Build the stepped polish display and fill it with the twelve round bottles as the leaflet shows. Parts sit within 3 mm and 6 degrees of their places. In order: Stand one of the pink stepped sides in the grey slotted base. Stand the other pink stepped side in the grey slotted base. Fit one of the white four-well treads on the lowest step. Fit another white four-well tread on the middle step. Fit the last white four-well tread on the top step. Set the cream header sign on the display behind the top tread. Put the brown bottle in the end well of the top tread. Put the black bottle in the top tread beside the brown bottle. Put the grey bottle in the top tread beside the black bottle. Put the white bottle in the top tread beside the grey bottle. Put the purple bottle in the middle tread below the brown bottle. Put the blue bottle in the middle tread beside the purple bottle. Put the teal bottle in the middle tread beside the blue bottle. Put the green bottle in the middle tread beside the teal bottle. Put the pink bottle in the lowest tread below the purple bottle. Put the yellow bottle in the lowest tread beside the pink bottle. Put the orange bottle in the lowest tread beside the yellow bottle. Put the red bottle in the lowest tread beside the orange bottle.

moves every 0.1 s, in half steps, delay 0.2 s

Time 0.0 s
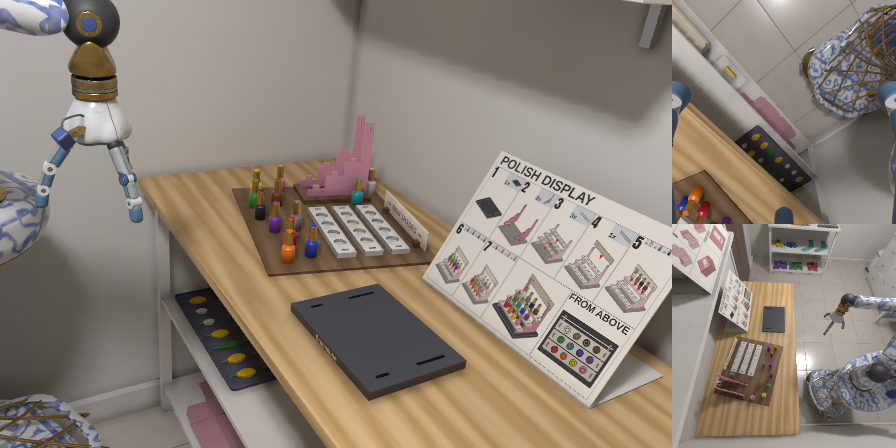C525 R426595461500600500422500562142t500418647i571541647m429541647e347526444

hold
Rt500506500i495497500m505497500
Rt500512500i490494500m510494500
Rt500511500i490494500m510494500
Rt500509499i491495499m509495499
Rt500506500i491495500m509495500
Rt500505500i490495500m510495500
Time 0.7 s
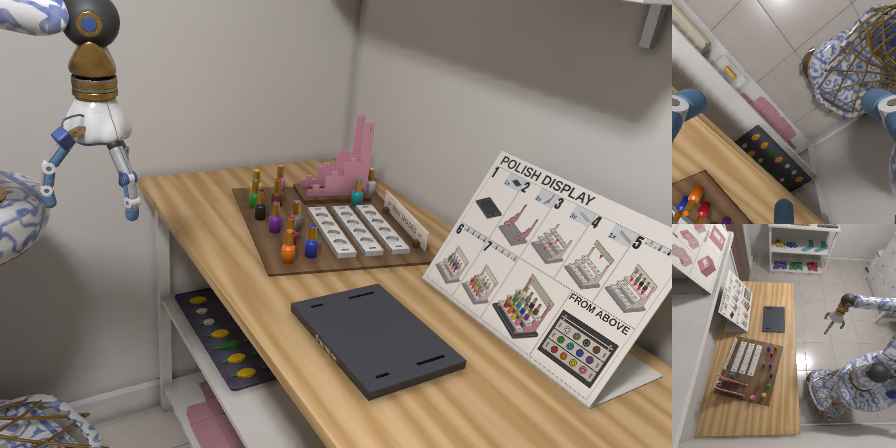C525 R426595461500600500422500562120t500431647i559534647m441534647e347526444

Rt500506500i490494500m510494500
Rt500507500i490494500m510494500
Rt500508500i490494500m510494500
Rt500508500i490494500m510494500
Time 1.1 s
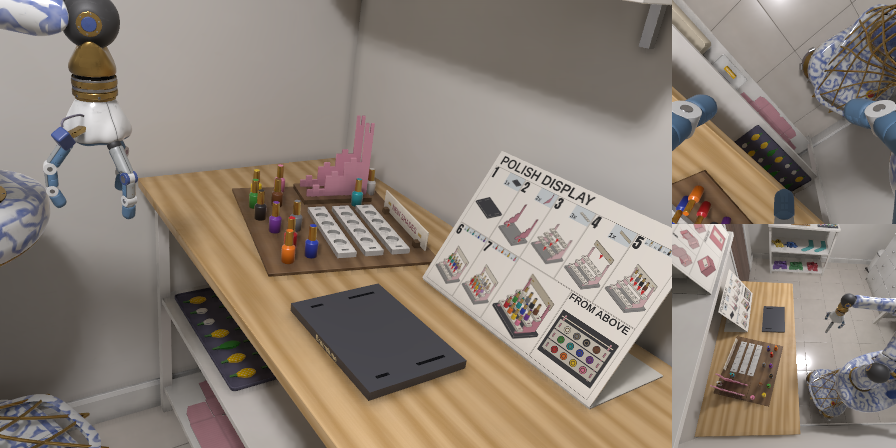C525 R426595461500600500422500562099t500438647i548528647m452528647e347526444

Rt500508500i490494500m510494500
Rt500508500i490494500m510494500
Rt500508500i495497500m505497500
Rt500511500i496498500m504498500
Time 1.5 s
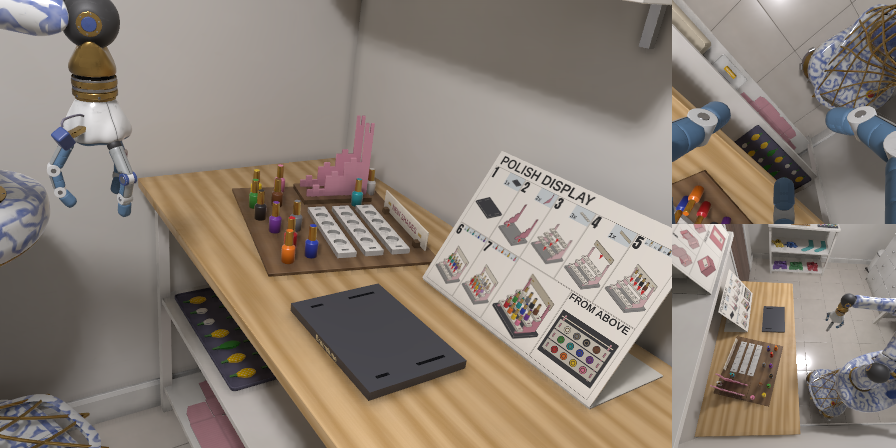C525 R426595461500600500422500562071t500450647i535520647m465520647e347526444

Rt500512500
Rt500508498i488493496m512493496
Rt500502500i499500500m501500500
Rt500504499i497498499m503498499
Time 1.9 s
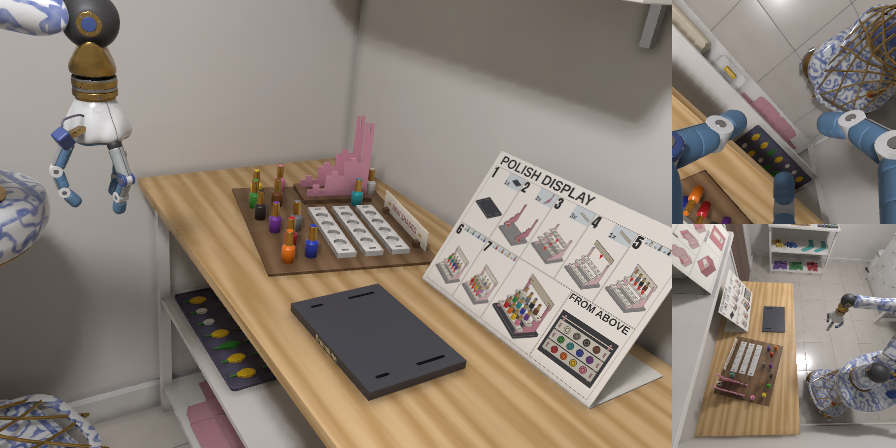C525 R426595461500600500422500562057t500462647i531518647m469518647e347526444

Rt500501501i505503502m495503502
Ri504502501m496502501
hold
hold
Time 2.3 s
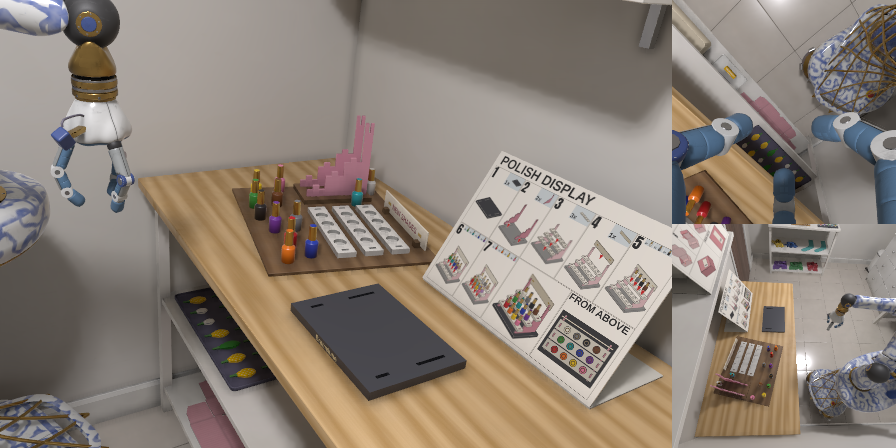C525 R426595461500600500422500562052t500465646i529517646m471517646e347526444

hold
R500494500
R500482500e500482500
R500466500e500464500
R500452500e500454500
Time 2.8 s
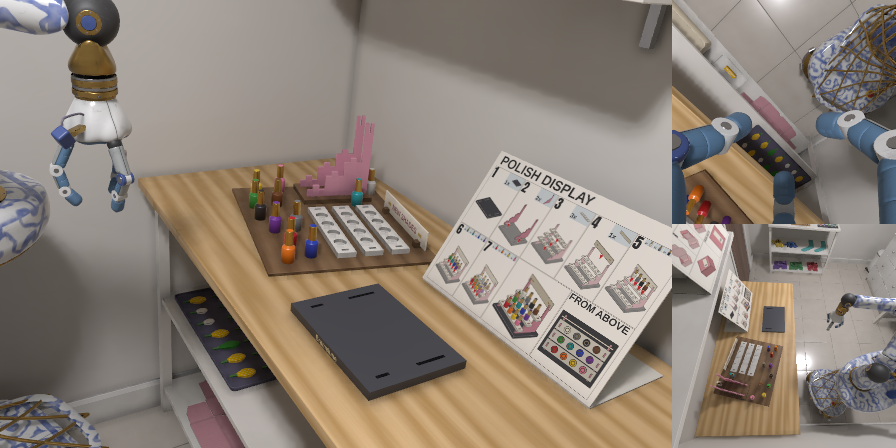C525 R426594461500600500422500562056t500464647i531518647m469518647e347526444

R500446500e500454502
R500452500e500456502
R500458500e500458500
R500460500e500458500
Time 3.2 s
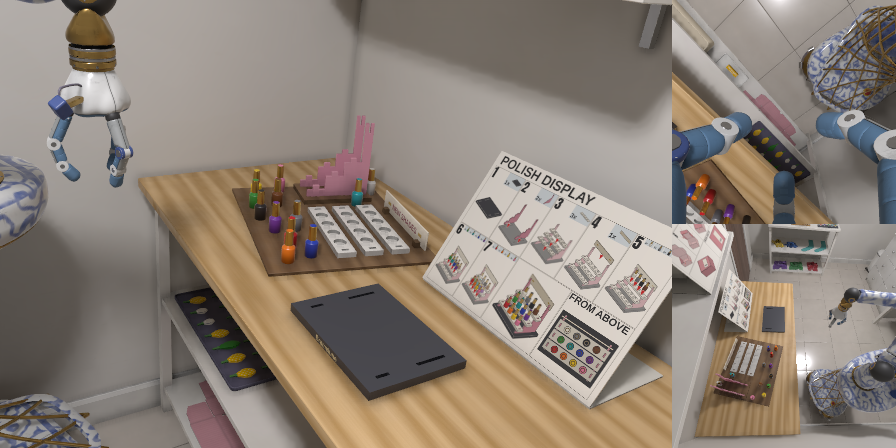C525 R426583461500600500422500562056t500464647i531518647m469518647e346517445

R500468500e500462498
R500484500e500476496
hold
hold
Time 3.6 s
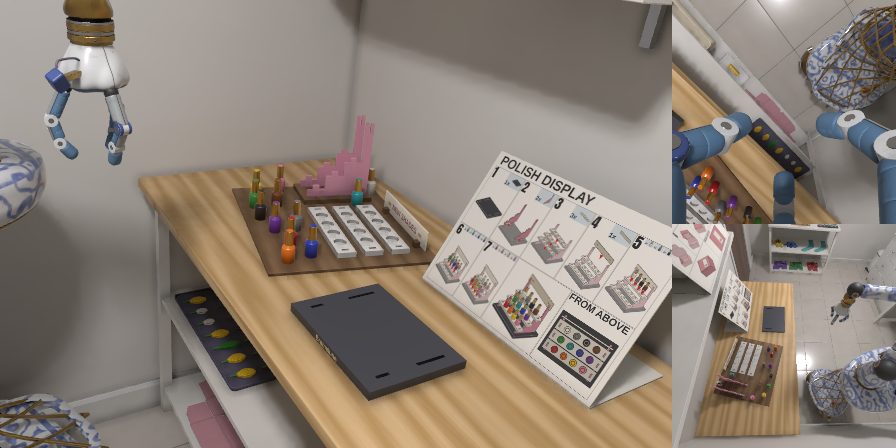C525 R426576461500600500422500562056t500464647i531518647m469518647e347507444

hold
hold
hold
B505498496
B514494489
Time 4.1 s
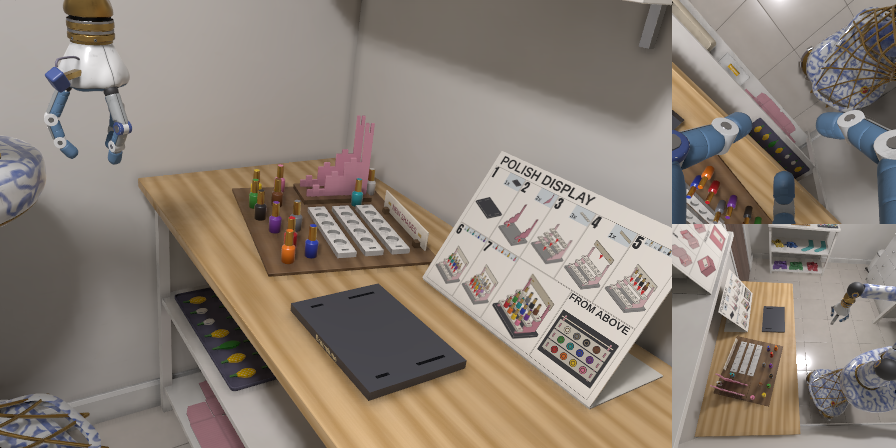C525 R426576461500600500422500562056t500464647i531518647m469518647e347507444

B525489480
B534485473
B540482468
B543480466
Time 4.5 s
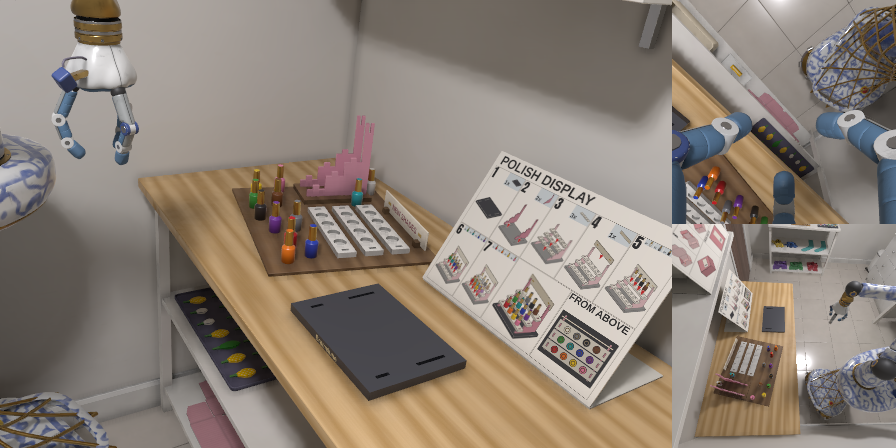C525 R430576461500600500424500564056t500464647i531518647m469518647e350507447

B542481466
B538483470
B531486476
B521490483
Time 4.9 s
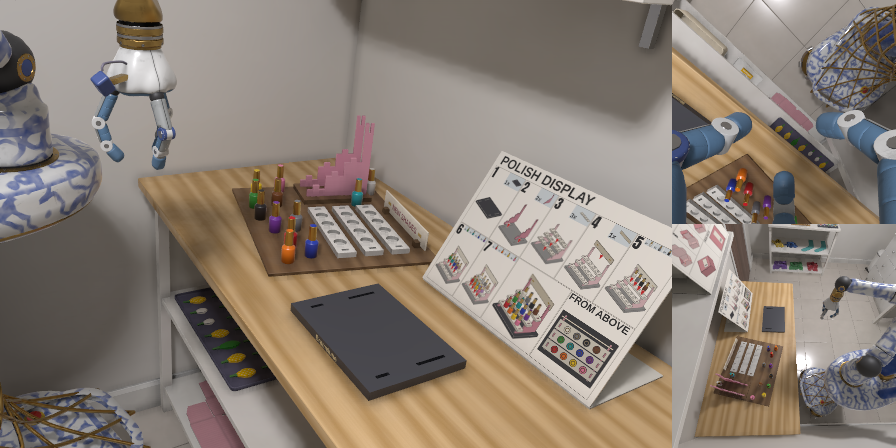C525 R444576460500600500430500572056t500464647i531518647m469518647e363507454

B510496492
hold
B501500500
B502499498
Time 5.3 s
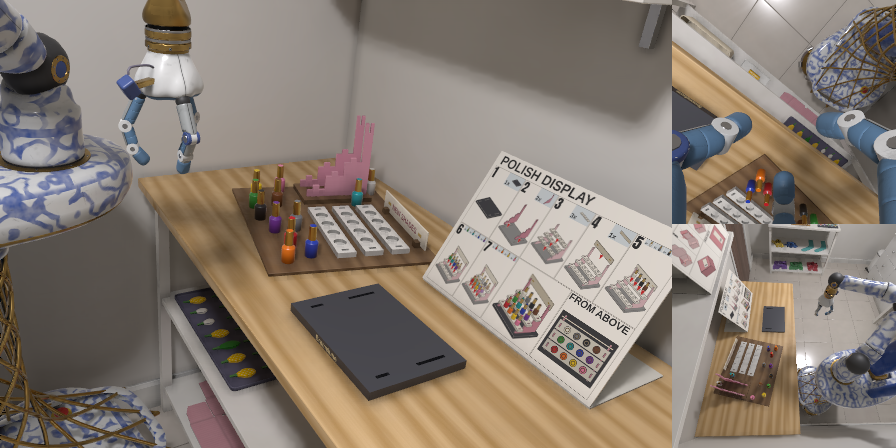C525 R452576459500600500434500575056t500464647i531518647m469518647e370507458

B503499497
B504498497
B505498496
B506497495
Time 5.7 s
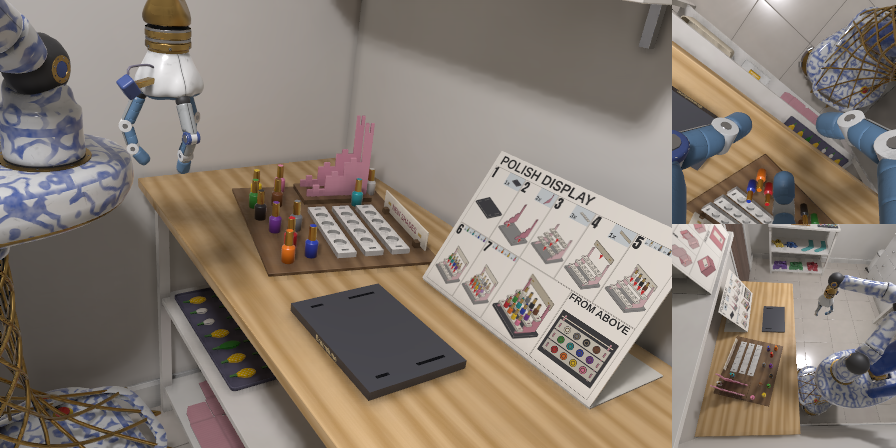C525 R452576459500600500435500576056t500464647i531518647m469518647e371507458

B507497495
B507497495
B507497494
B508497493
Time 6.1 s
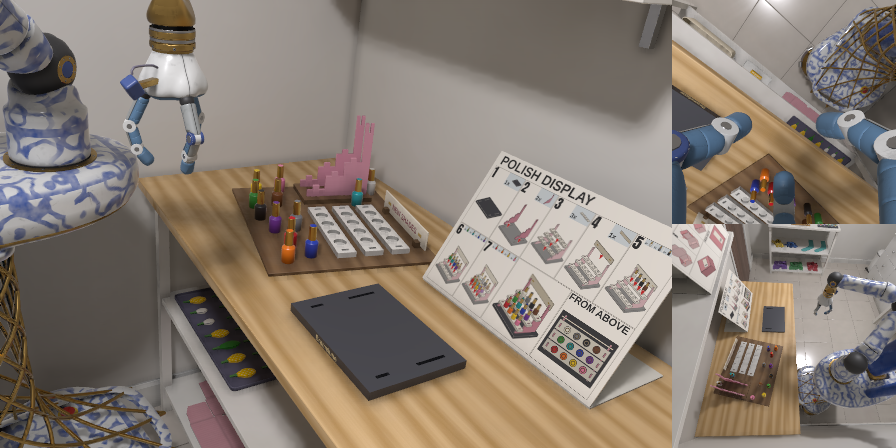C525 R454576459500600500436500577056t500464647i531518647m469518647e373507459

B509496493
B510496493
B510496492
B510496492
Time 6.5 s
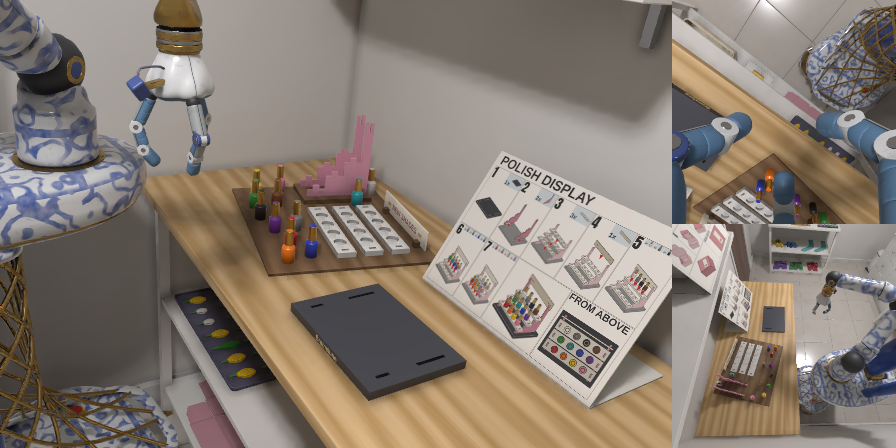C525 R456576458500600500437500578056t500464647i531518647m469518647e375507460

B509496492
B509496493
B510496493
B510496492
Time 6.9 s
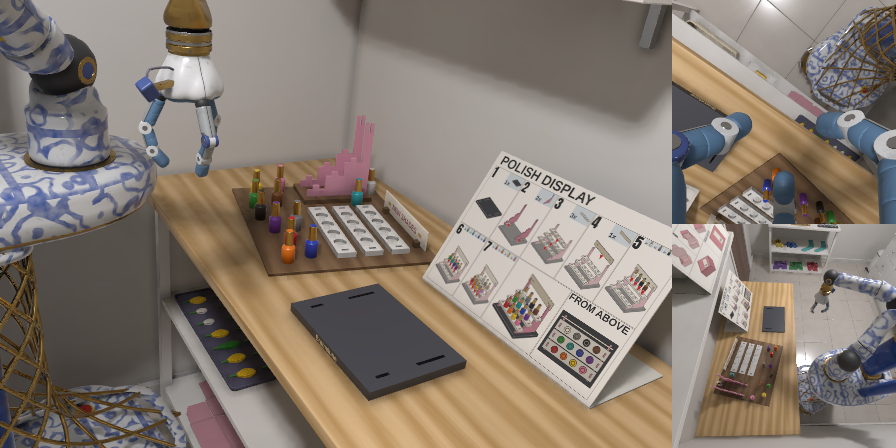C525 R459576458500600500439500579056t500464647i531518647m469518647e378507461

B510496492
B509496493
B508496494
B508496494
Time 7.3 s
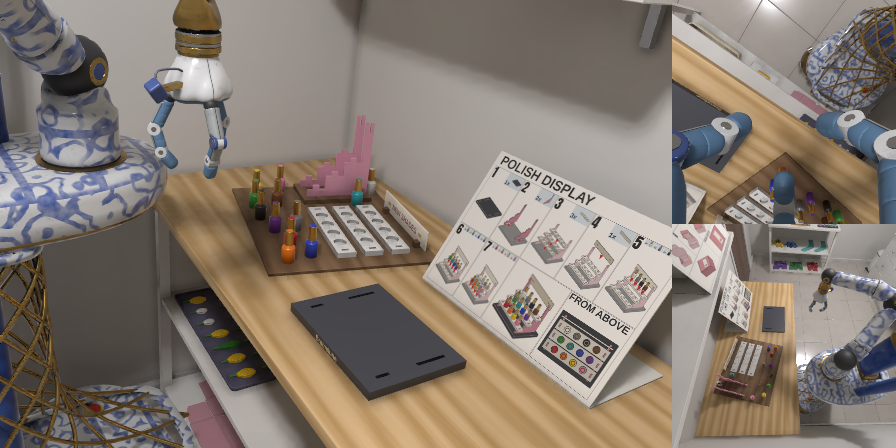C525 R462576457500600500441500581056t500464647i531518647m469518647e381507462

B508497494
B507497494
B506498495
B505498496
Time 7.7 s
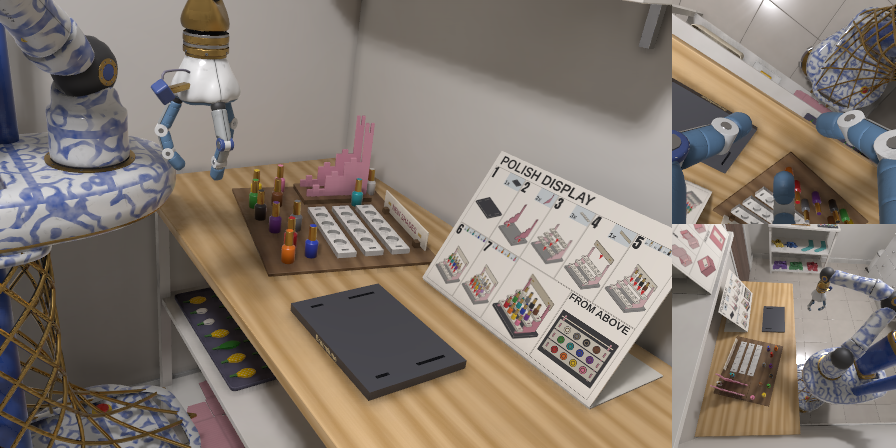C525 R465576456500600500442500582056t500464647i531518647m469518647e384507463

B504498497
B503498497
B502499498
B502500499
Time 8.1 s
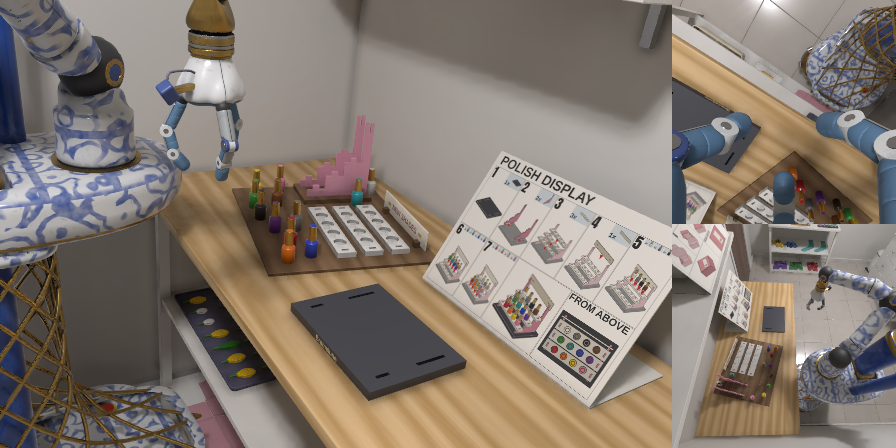C525 R467576456500600500443500582056t500464647i531518647m469518647e386507464

hold
hold
B500499499
B501499499
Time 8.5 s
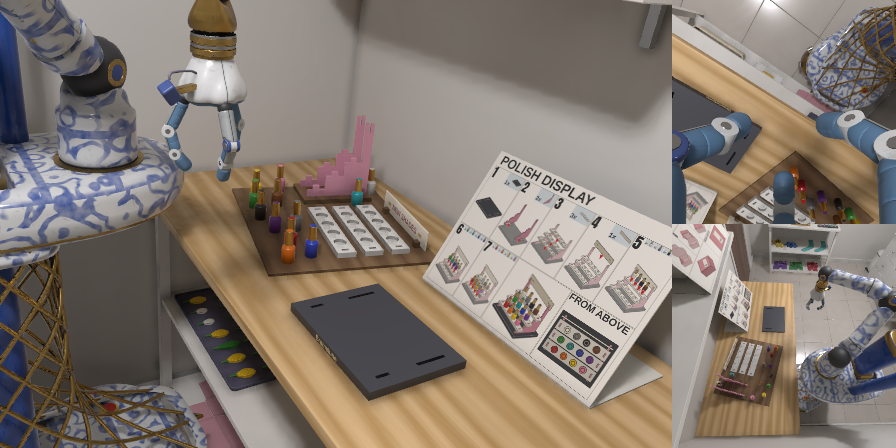C525 R467576456500600500444500583056t500464647i531518647m469518647e386507464

B502499499
B502499498
B502499498
B503499498
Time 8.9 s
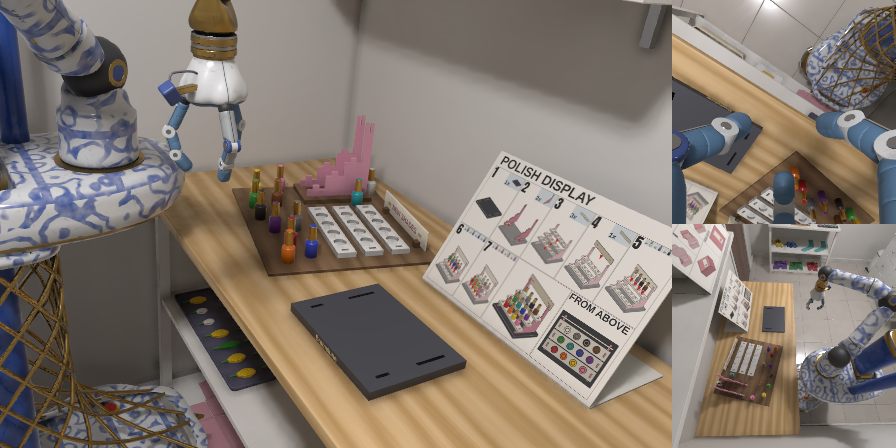C525 R468576456500600500444500583056t500464647i531518647m469518647e387507464

B504499498
B504499497
B504498497
B504498496
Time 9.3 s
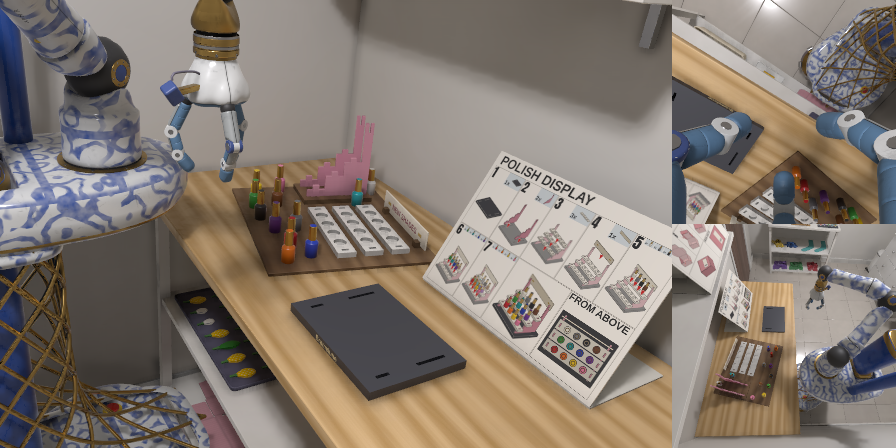C525 R469576455500600500445500583056t500464647i531518647m469518647e388507464

B504498496
B504498496
B505498497
B505498496
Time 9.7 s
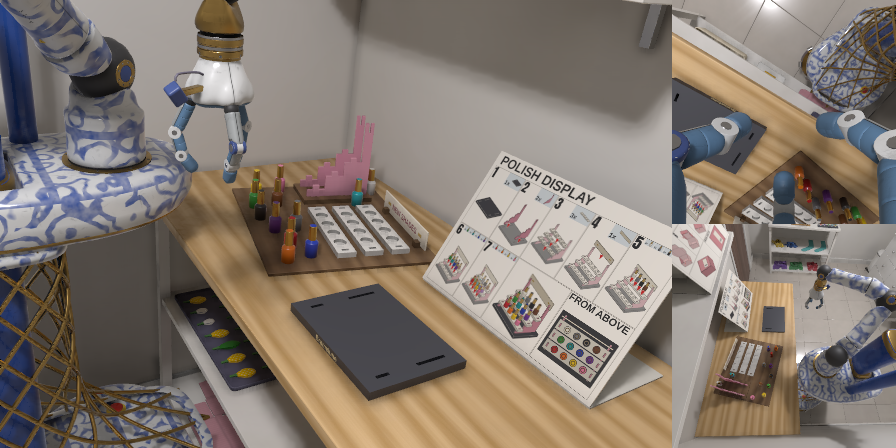C525 R470576455500600500445500584056t500464647i531518647m469518647e389507465

B505498496
B505498496
B505498496
B505498496
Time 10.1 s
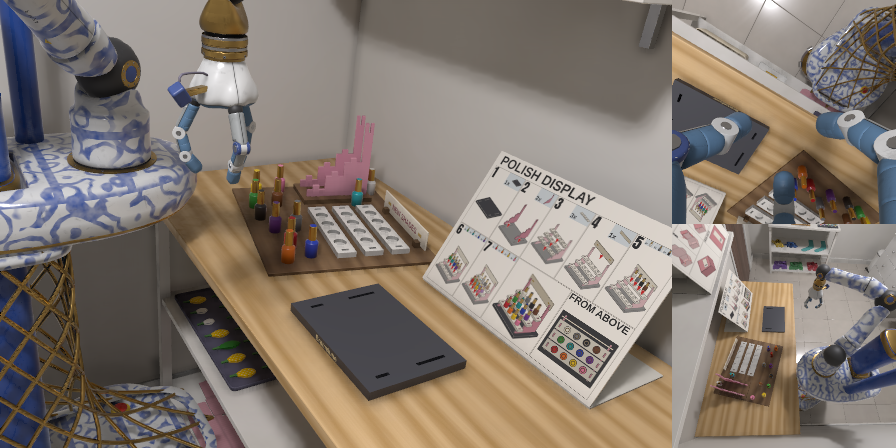C525 R471576454500600500446500584056t500464647i531518647m469518647e391507465

B505498497
B504498497
B504498497
B504498496
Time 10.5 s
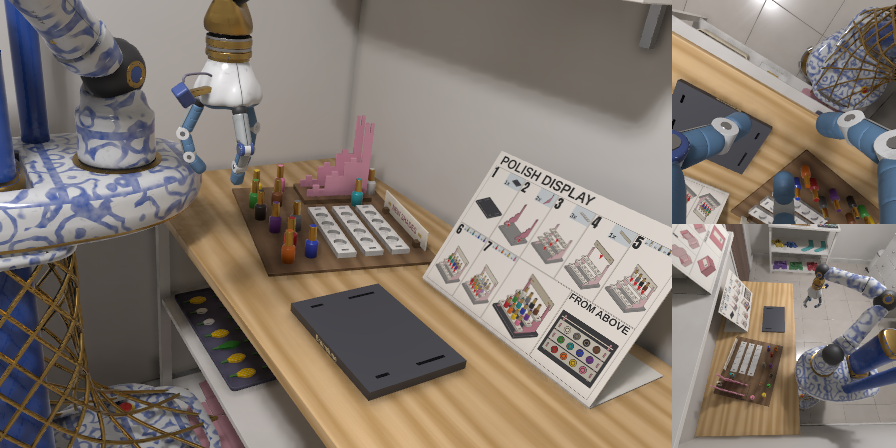C525 R473576454500600500447500585056t500464647i531518647m469518647e392507465

B504499497
B503499497
B503499498
B503499498
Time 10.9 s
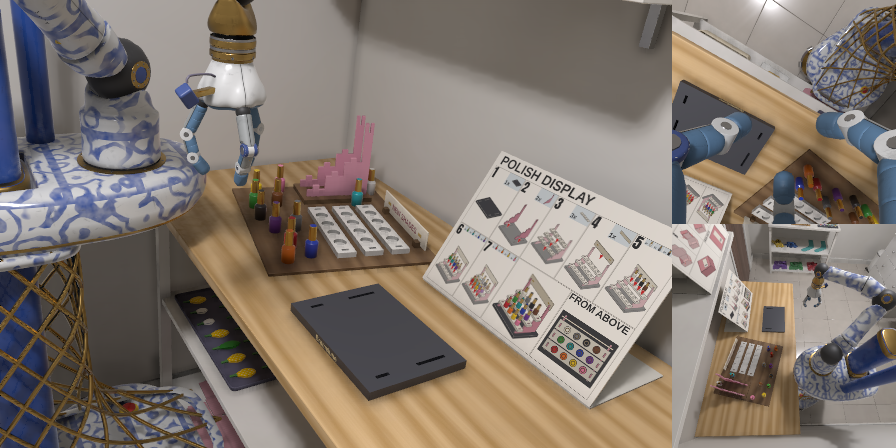C525 R474576453500600500448500586056t500464647i531518647m469518647e394507466

B502499498
B502499498
hold
hold
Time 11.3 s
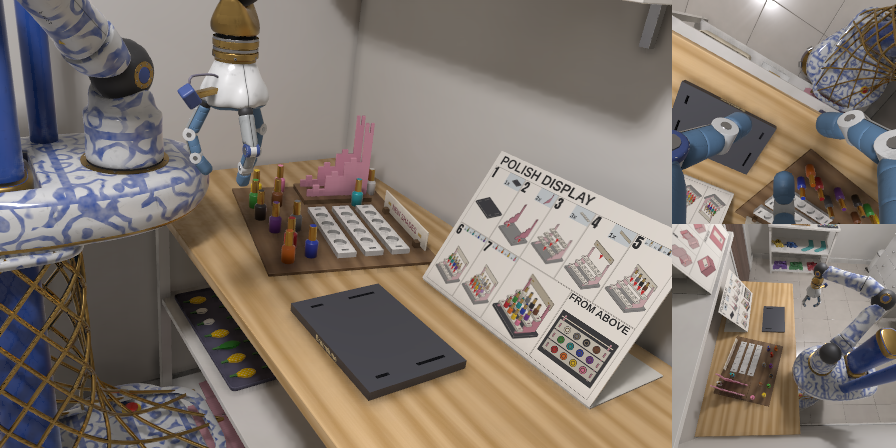C525 R475576453500600500449500586056t500464647i531518647m469518647e395507466

hold
hold
hold
R508508531t500503500i498499500m502499500
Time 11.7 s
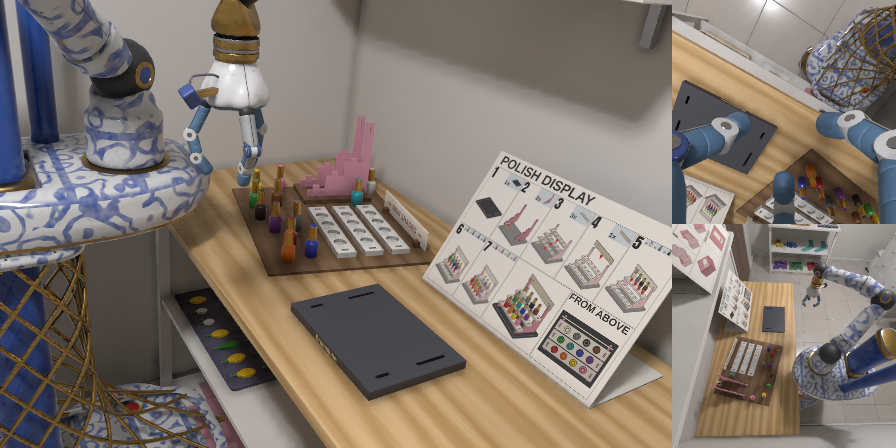C525 R475576453500600500449500586056t500464647i531518647m469518647e395507466

R514516565500502500500t500508500i493496500m507496500
R520522590t500512500i489494500m511494500
R523526599500504500500t500508498i490494497m510494497
R524526603t500501500i499499500m501499500
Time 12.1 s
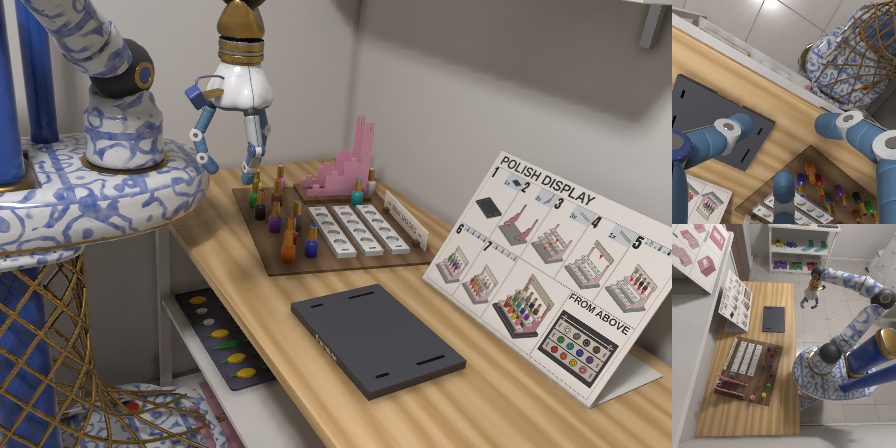C525 R477578460500600499449501586050t500468647i529517647m471517647e396506467

R524526605502504500500t500501500i499499500m501500500
R524526605502506500500t500512496i486492494m514492494
R524528605502506500500t500501500i499500500m501499500
R524528605502504500500t500504499i495497498m505497498
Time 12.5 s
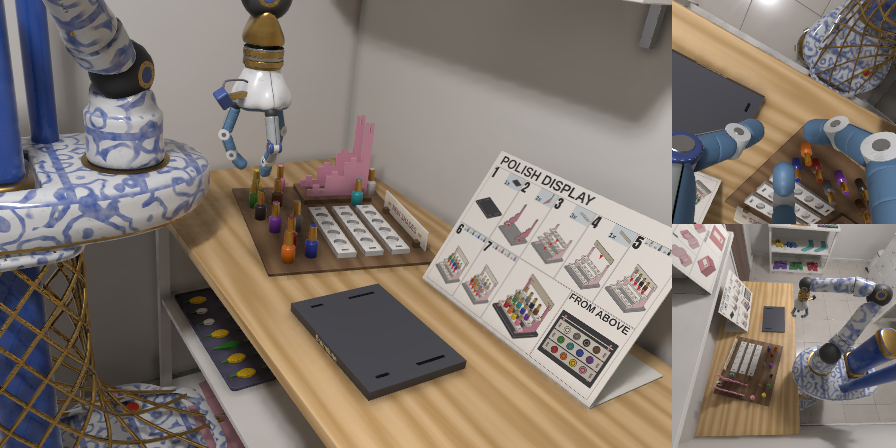C525 R482583482500600499451501587035t500474646i522513646m478513646e404500471

R524526605502504500500t500496502i506503503m494503503e570482526
R524526605502506500500
R524526605502506500500
R524526605502506500500
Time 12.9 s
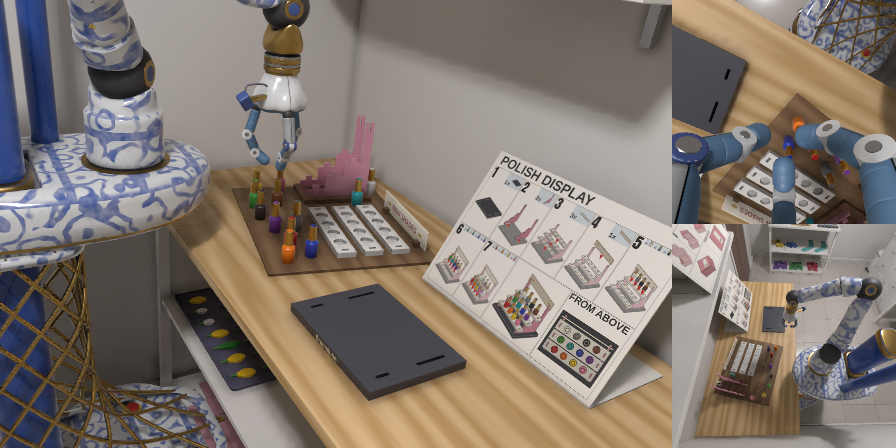C525 R487589505500600499455501589022t500480645i516509644m484509644e418495477

R524526605502506500500
R524526605502504500500
R524526605502504500500
R524524605501506498500
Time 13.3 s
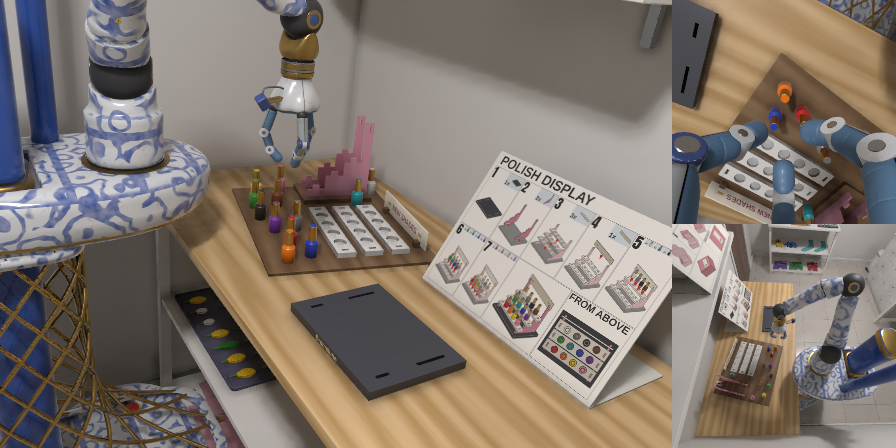C525 R493595528499600499459501591029t500477646i520511646m480511646e436491487

R524526605501506498500
R525526607502504500500
R524526605502504500500
R522526606502506500500
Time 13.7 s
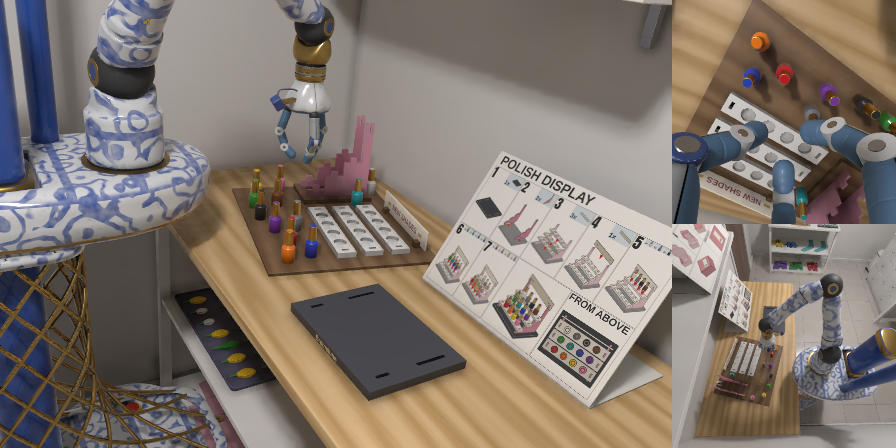C525 R498601551500600499462501593030t500477646i520511646m480511646e454493499

R522524606
R522524606501504498500
R522524606501504498500
R520524606502504500500
